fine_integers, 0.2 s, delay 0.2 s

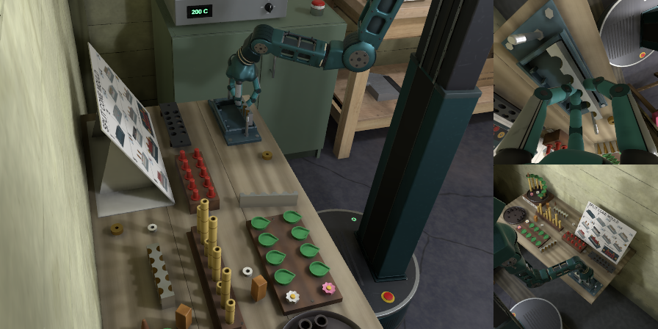R 434 -138 882, 1 7 -100, -62 78 5, 7, tips 0 -7 152, 19 11 152, -5 3 151. Base. Camera 671 1165 1741, -16 -75 -64, -99 16 6
43450,-13777,88171,-10189,29346,983,651,0,-667,15196,1897,1095,15162,-527,304,15113,0,0,0

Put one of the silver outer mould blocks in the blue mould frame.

43377,-13764,87310,-10222,29401,358,0,0,723,14408,175,111,14234,1090,-627,13978,0,0,0
